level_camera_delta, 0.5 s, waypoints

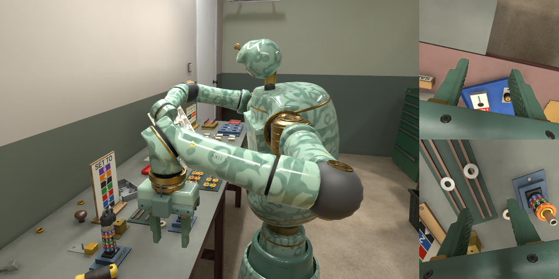R -152 397 888, 0 100 -1, 94 0 -34, 44. L -78 359 469, 0 100 1, 97 0 -23, 50. Base. Camera 558, 0 30 95, 100 0 0

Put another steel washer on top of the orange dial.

R476586536500490500500 L500500501498500499500 B500501500
